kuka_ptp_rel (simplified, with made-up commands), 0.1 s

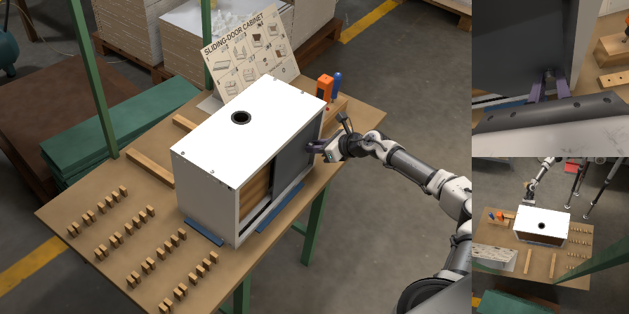R joints 72 81 -103 69 -50 28 -54, 897 -305 136, 77 30 -57, 37 -93 0, 21. Torso joints 668. Base. Camera 151 369 1114, 60 -33 -72, -48 -88 1

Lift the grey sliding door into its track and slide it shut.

PTP_REL {A1 -0.26, A2 -0.24, A3 0.38, A4 -0.84, A5 0.15, A6 0.54, A7 -0.51}
GRIP(0.0)
